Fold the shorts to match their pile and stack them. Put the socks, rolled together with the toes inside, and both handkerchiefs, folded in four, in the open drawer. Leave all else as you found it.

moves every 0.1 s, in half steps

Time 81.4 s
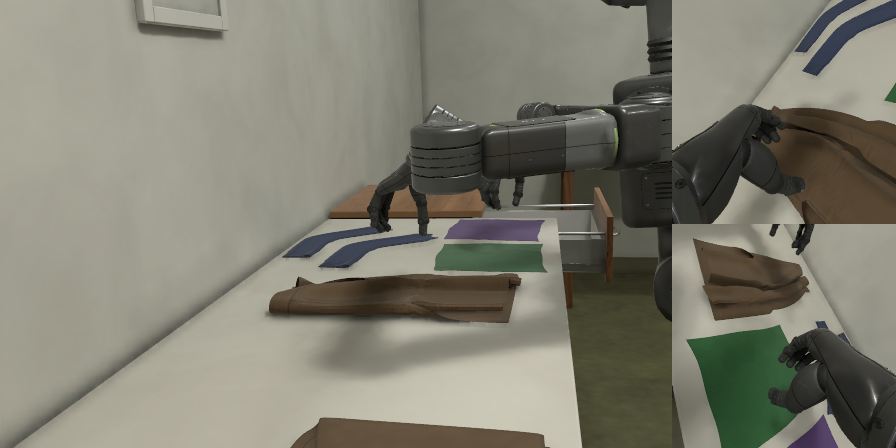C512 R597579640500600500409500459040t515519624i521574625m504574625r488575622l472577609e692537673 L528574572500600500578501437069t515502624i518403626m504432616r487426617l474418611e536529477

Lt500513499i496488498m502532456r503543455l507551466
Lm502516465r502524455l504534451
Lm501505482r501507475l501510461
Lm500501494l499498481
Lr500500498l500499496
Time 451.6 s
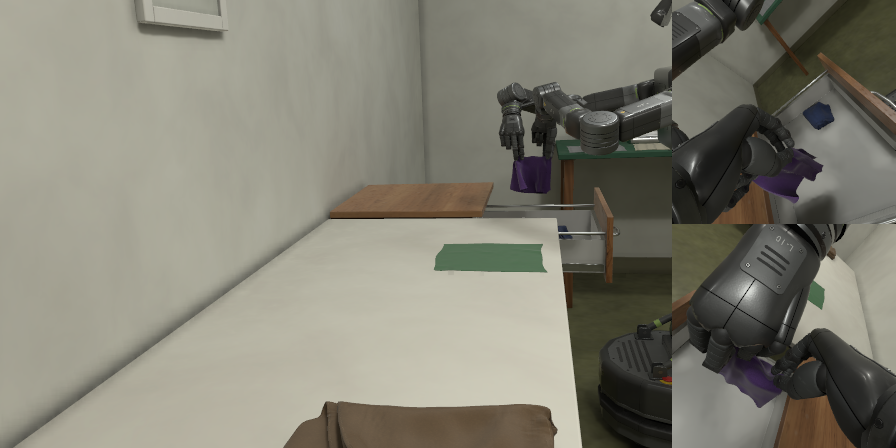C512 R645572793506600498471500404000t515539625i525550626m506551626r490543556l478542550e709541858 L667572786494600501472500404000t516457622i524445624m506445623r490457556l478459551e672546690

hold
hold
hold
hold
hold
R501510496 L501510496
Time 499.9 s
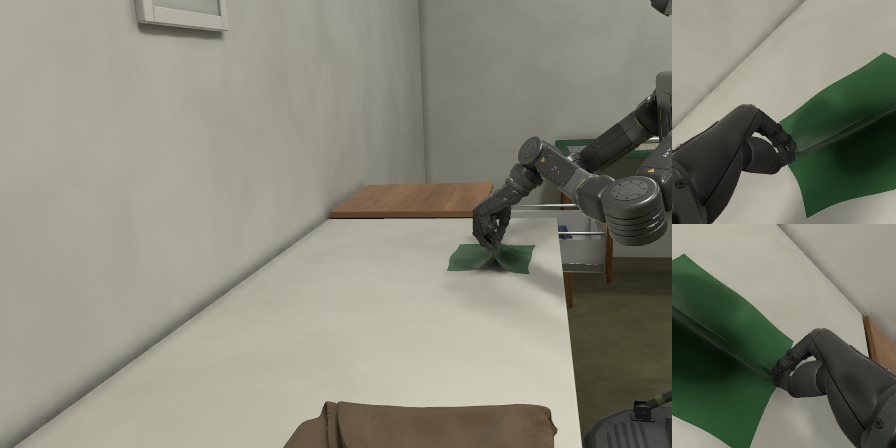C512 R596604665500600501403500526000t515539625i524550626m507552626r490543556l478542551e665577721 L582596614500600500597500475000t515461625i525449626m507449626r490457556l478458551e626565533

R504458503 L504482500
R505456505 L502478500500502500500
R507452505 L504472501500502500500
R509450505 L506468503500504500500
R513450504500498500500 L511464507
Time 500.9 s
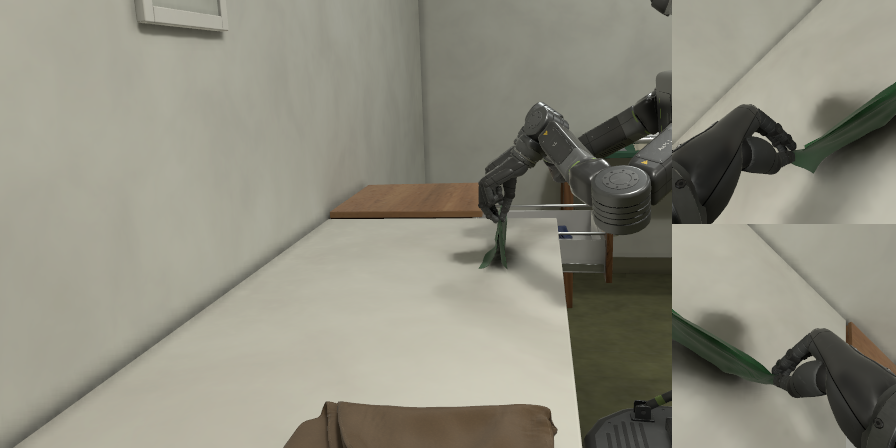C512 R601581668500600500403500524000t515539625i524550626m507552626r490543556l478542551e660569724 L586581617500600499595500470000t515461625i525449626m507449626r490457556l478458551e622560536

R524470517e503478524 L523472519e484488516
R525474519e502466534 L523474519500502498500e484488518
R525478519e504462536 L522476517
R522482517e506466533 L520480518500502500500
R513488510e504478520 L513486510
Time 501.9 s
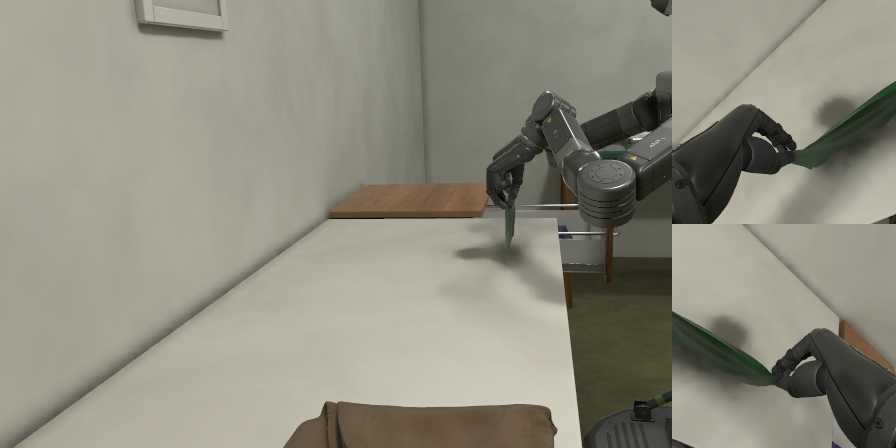C512 R607576673500600500403500524000t515539625i524550626m507552626r490543556l478542551e661560732 L592575621500600499595499468000t515461625i525449626m507449626r490457556l478458551e617558541

hold
hold
hold
hold
hold
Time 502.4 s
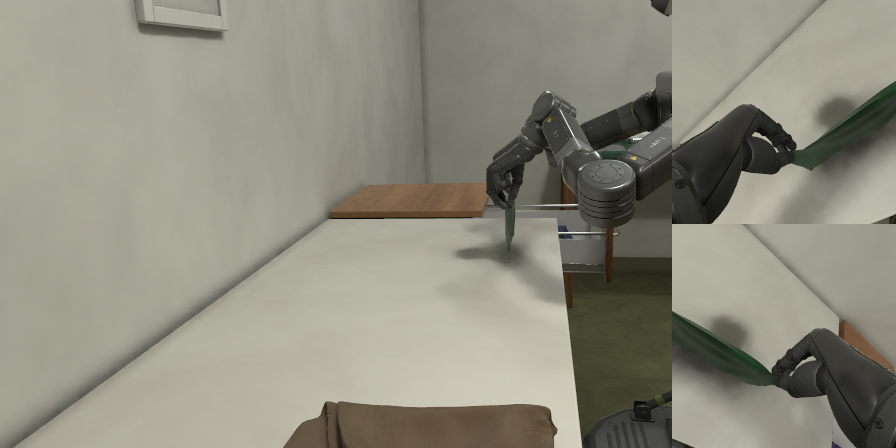C512 R607576673500600500403500524000t515539625i524550626m507552626r490543556l478542551e661560732 L592575621500600499595499468000t515461625i525449626m507449626r490457556l478458551e617558541

hold
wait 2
R494502503 L494504503
R489508505500500498500 L486512504500500498500
R483514506500500496500 L482516504500500496500
R481514506500500496500 L480518504500500496500
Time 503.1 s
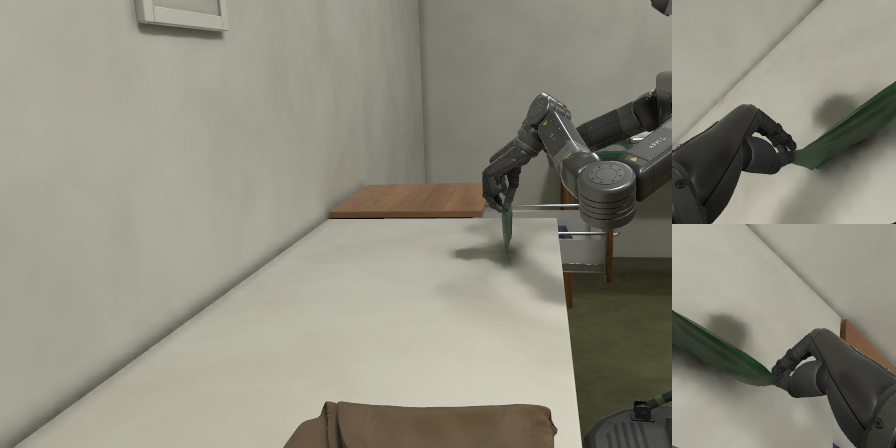C512 R605578673502600500403502524000t515539625i524550626m507552626r490543556l478542551e661561732 L589577622502600499595498469000t515461625i525449626m507449626r490457556l478458551e618559541

R479516507500500496500 L481518506500500496500
R479518509497500494500 L479520507499502494500
R477520509497500492500 L477520507497500492500
R473520509497500492500 L473522509497500492500
R471522510499500492500 L471522510497500492500
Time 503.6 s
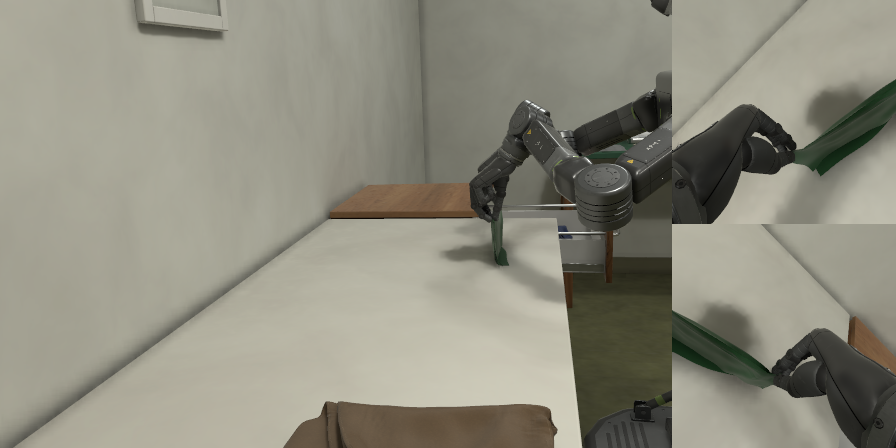C512 R598583675508600498403508524000t515539625i524550626m507552626r490543556l478542551e660561731 L583583624508600498594492468000t515461625i525449626m507449626r490457556l478458551e617560544

R473524509499500490500 L471524510497500490500
R471526510497500490500 L471524510497500490500
R471526510497500490500 L471524510497500490500
R471526510497500490500 L471526510497500490500
R471526510497500490500 L471526512497500490500
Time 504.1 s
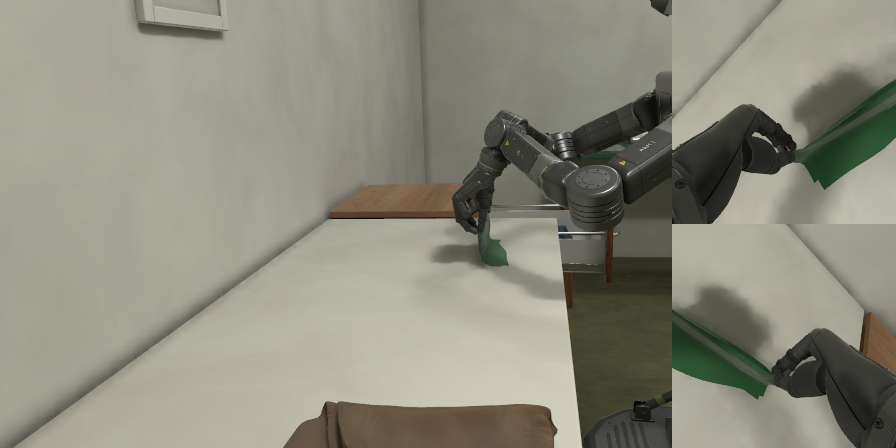C512 R590590678518598496405518524000t515539625i524550626m507552626r490543556l478542551e658562728 L575590626518598494593482469000t515461625i525449626m507449626r490457556l478458551e615561550

R469528510497500490500 L471528510497500490500
R471526512497500490500 L471526510497500490500
R471526510497500490500 L471526508497500490500
R473526509499500490500 L471524510497500490500
R473524509499500490500 L473524509497500490500
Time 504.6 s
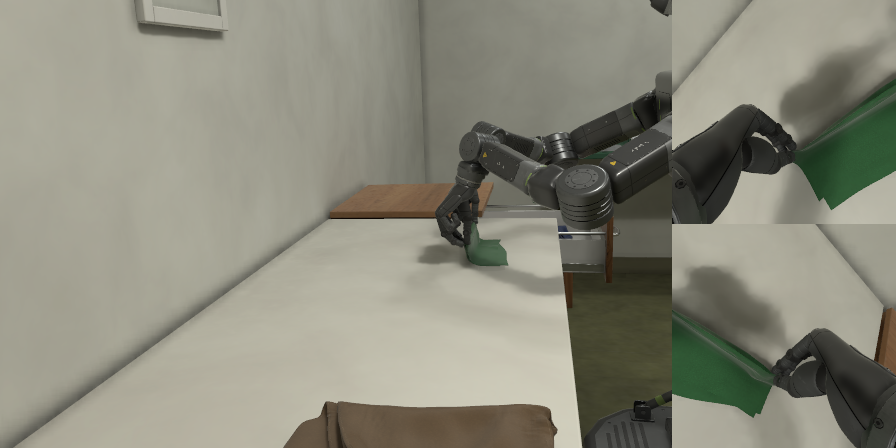C512 R583597680527596493407528523000t515539625i524550626m507552626r490543556l478542551e655562723 L568597628526596492591472469000t515461625i525449626m507449626r490457556l478458551e613562557

R473522509497500490500 L475522509497500492500
R473520507497500492500 L475520509497500492500
R475518507499500492500 L475518507497500492500
R477516507499500492500 L477516507497500492500
R479514509497500494500 L479516507497500494500
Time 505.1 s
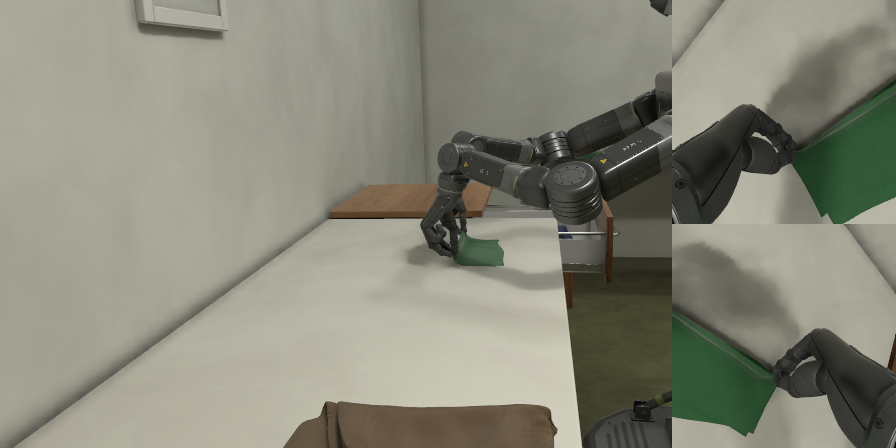C512 R575604682536593491410537522000t515539625i524550626m507552626r490543556l478542551e650560716 L560604630535593489588463470000t515461625i525449626m507449626r490457556l478458551e611561565

R481512506497500494500 L481512506497500494500
R483510506 L483510506497500494500
R490506503500500498500 L490506503
hold
L502496500
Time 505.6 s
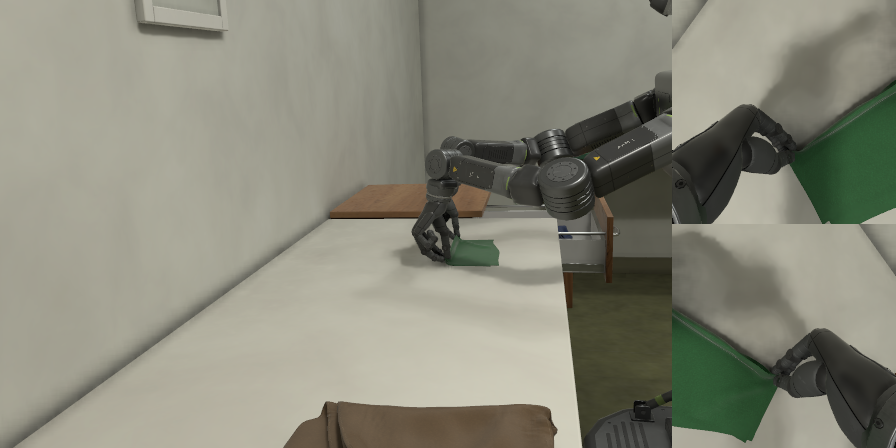C512 R571606683540591490411541522000t515539625i524550626m507552626r490543556l478542551e647558712 L556607631539591487586459471000t515461625i525449626m507449626r490457556l478458551e610560570

L502496500
hold
Lt501485495i497507498m499506497
Rt501508497i499498499m499498498r500499502l500499501 L500496500t500492497i499501499m499501498r500501502l500501501
R500496502t501495499i500510501m499509499r500499503l501498505 Lt500505499i501487502m500490500r500502506l501502505
Rt500486499i500517500m499516499r500498508 L500494500t500513499i501482501m500484500r500501506l501503506
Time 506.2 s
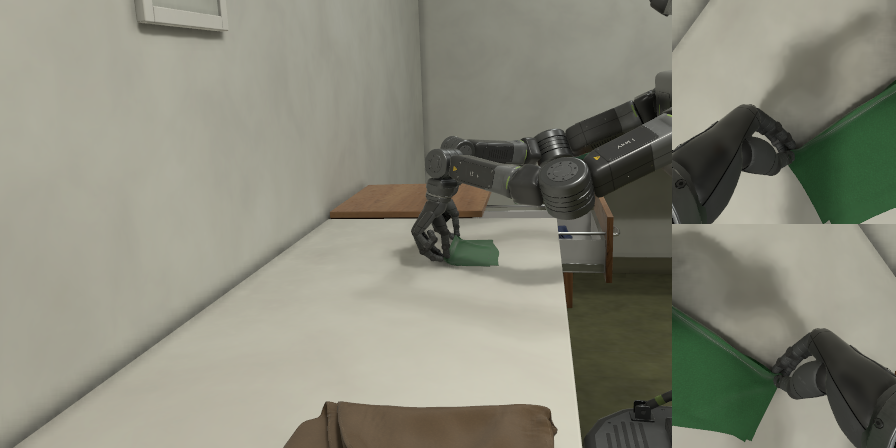C512 R571606683539591490411541522001t515539624i524554626m506556625r490542558l478541554e647558712 L556606631539591487586459471003t515462624i525444627m506444625r490459559l478460554e610560571

R500494502t500484499i500517500m500517499r500499505l500499504 L500494500t500516500i500484500m500483500r500502508l501502507
R500494502t500488500i500513499m500511500 L500494502t500512500i499489499m500490500r500501505l500501504
R500494502i500505499r500500502l500500502 L500494502t500505500i499497499r500501503
R500494500 Lr500500501l500500501
R500494500r500500502 L500494500r500500501
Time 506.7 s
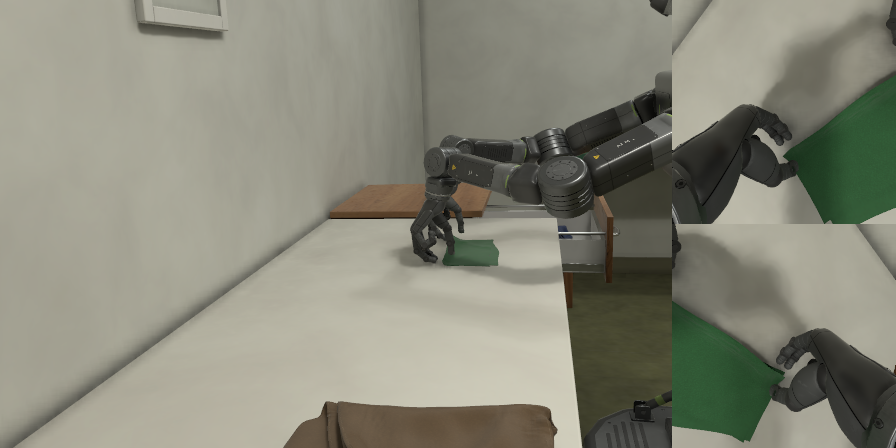C512 R571605683539591490411541522030t515524624i524569625m506570625r490541564l478540558e647558712 L556605632539591487586459471030t515476624i524431626m507431625r490460565l478461559e610559571

Rr500500502l500500501
R502498502
Rr500499501
Rl501500501
R502496502 L502496500500500502500
R499484506502498504500l501499501 L496486499501502506500
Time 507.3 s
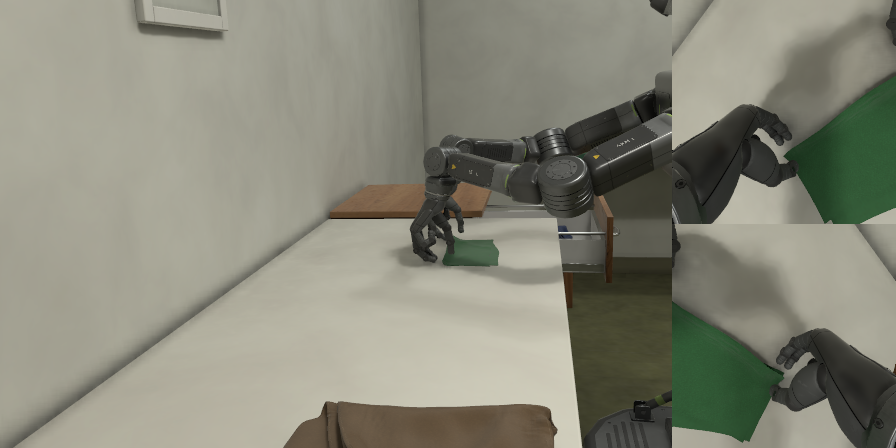C512 R571605684539591490411541522031t515524624i524569625m506570625r490540566l479540559e647557712 L555605632538591487587460471030t515476624i524431626m507431625r490460566l479461559e609559571

R496472513503494510500 L490474497503506510500
R496468513502488514500 L490468497506512513500
R499470508502484514500e509492527 L496470497506516513500
R500472502500478514500 L502472498508522513500
R502472500498472514500 L508474497507528511500e502494469
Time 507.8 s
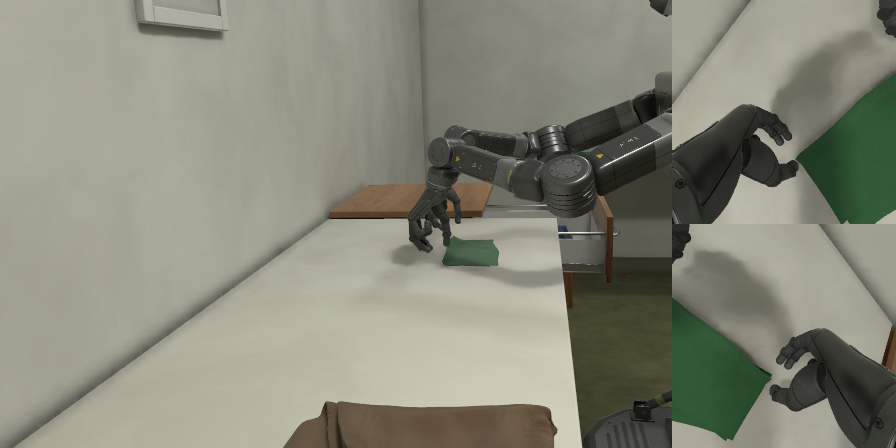C512 R569599686530595496405530511031t515524624i524569625m506570625r490540566l479539559e649556718 L553599631527596488586471459030t515476624i524431626m507431625r490460566l479461559e610558566

R506474499498470514500 L514474496509532511500
R508474501498468514500 L518474496509534511500
R510478497498468512500 L526478495509534509500
R508478497498468514500 L532478494509532509500
R510482499498468514500 L537480491509532509500
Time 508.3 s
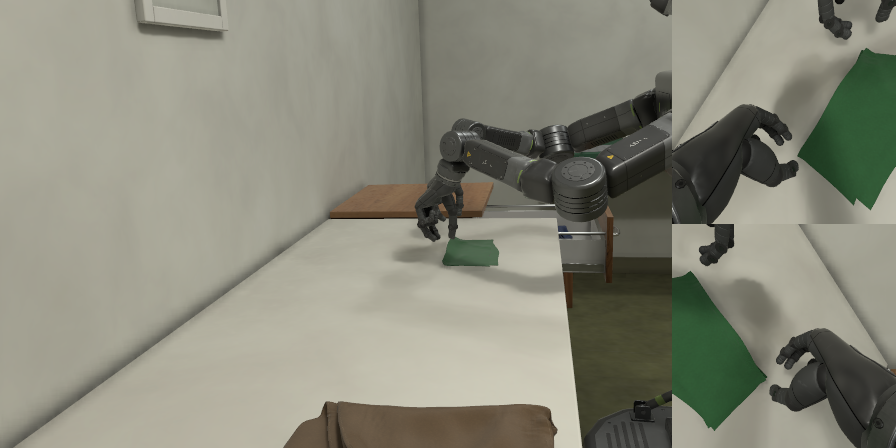C512 R570593686518598501403518483031t515524624i524569625m506570625r490540566l479539559e653557725 L557593630514598489572483433030t515476624i524431626m507431625r490460566l479461559e612558556

R514484498498468512500 L543484491509530509500
R516488498497472510500 L545488490509528509500
R516492496497474510500 L547492490507526509500
R516494496497476510500 L547494490507524507500
R516496496499480508500 L543494491507520505500
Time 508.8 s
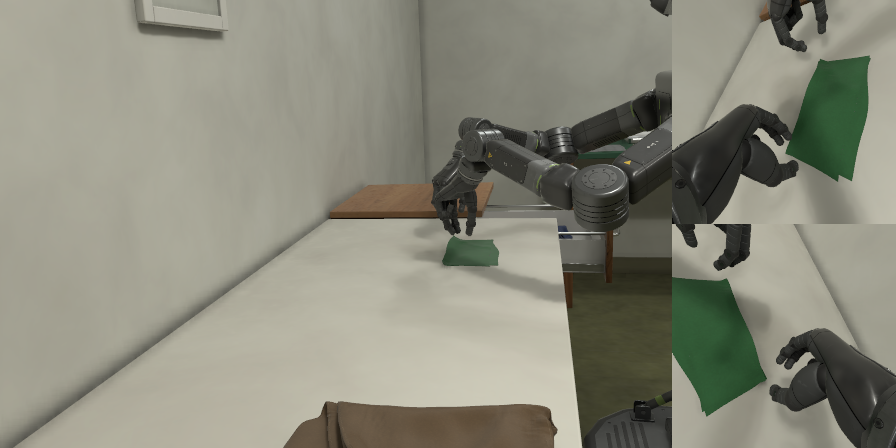C512 R573590685507600503410507458031t515524624i524569625m506570625r490540566l479539559e658559730 L568590627503600494554494416030t515476624i524431626m507431625r490460566l479461559e617561544

R510498499499490504500 L528498495504512501500
R504498500 L512498499
hold
hold
R497498492500490502500i500501500 L511498507500508500500t500501500i500499500m500499500
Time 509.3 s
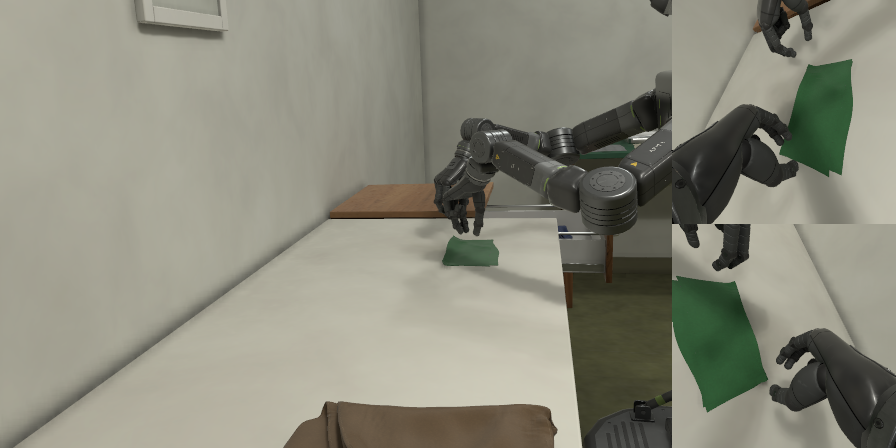C512 R574590685505600502411506454031t515524624i524569625m506570625r490540566l479539559e659559731 L572591627502600496549496413030t515476624i524431626m507431625r490460566l479461559e619561542

R494498483500480502500 L524498513500514502500
R491500475498476502500 L530500518502520502500
R488500471498474502500 L533502520502522500500
R488502469498470502500 L535502524502524500500
R488504467496466502500 L533504526502526500500
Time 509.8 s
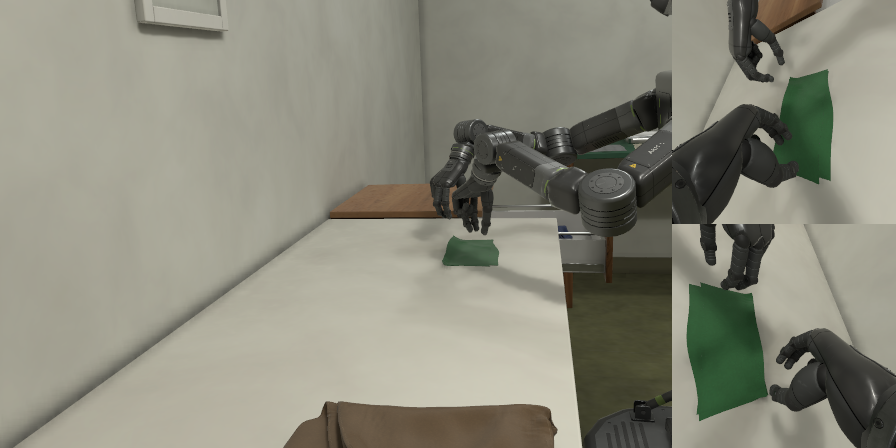C512 R570591678503600502424504436031t515524624i524570625m506570625r490540566l479539559e655559726 L579591631501600497533497406032t515477624i524430626m507430625r490460566l479461559e619562543

R489506463497464504500 L532506530502528502500
R489508461499464504500 L530508531502528502500
R491510459498462502500 L526508533502528502500
R491512459498462502500 L523510536504530500500
R492514455496466500500 L519514540502530502500
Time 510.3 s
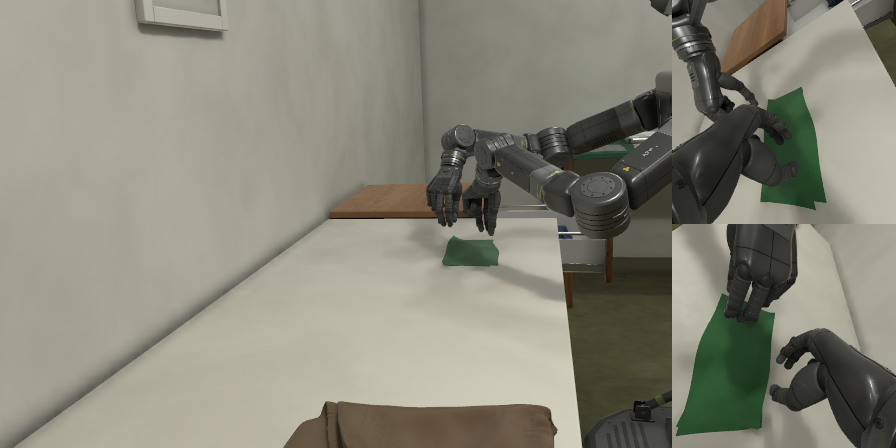C512 R567594668500600500449501414031t515524624i524570625m506570625r490540566l479539559e649557716 L585594640500600499508499400032t515477624i524430626m507430625r490460566l479461559e617565549

R492518451496468497500 L518520544503530506500
R494522450497470494500 L515524542501528506500
R496526454498470496500 L515528536501526506500
R500528470498476496500e477474442 L509528523501522506500
R500530486498482498500e480472452 L508530513502518504500
